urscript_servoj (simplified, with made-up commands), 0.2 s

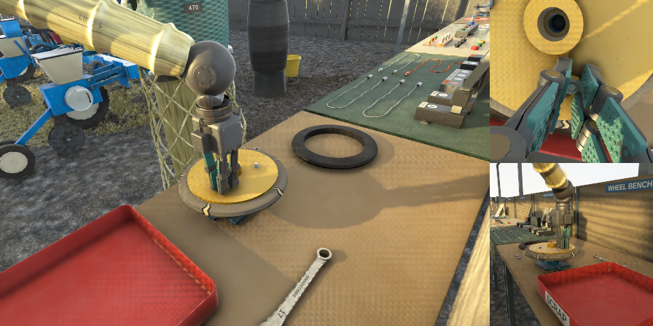R joints 98 36 60 100 -87 -64 130, 743 -142 108, 0 0 -100, 93 36 0, 12. Torso joints 796. Base. Camera 1199 -282 462, -77 32 -55, 42 90 -7
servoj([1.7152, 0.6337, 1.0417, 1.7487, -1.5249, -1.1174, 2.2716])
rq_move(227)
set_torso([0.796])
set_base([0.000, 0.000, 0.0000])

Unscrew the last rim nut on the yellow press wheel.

servoj([1.6935, 0.6364, 1.0561, 1.7451, -1.5424, -1.1218, 2.0917])
rq_move(254)
set_torso([0.804])
set_base([0.000, 0.000, -0.0005])
